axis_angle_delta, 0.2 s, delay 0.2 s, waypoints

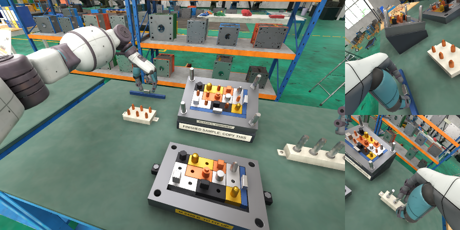R 624 -301 172, 0 0 -100, 98 18 0, 23, tips 21 37 153, 33 79 155, 9 80 155. L 907 352 47, 0 0 -100, -3 100 0, 26, tips 21 -26 153, 22 -90 154, 9 -54 93. Base. Camera 260 25 426, 76 23 -61, 29 -96 0

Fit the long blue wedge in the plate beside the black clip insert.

right position: 0.0 0.0 0.0; rotation: 0.48 -0.26 -0.84 0.4; gripper: 2.3; thumb: -0.1 -0.1 0.0; middle: 0.0 0.0 0.0
left position: 0.0 0.0 -0.8; rotation: -0.97 -0.25 -0.02 0.5; gripper: 1.7; thumb: 0.0 -0.6 0.0; index: 0.1 0.7 0.0; middle: -0.1 0.0 0.0
base: -0.1 0.0 0.0
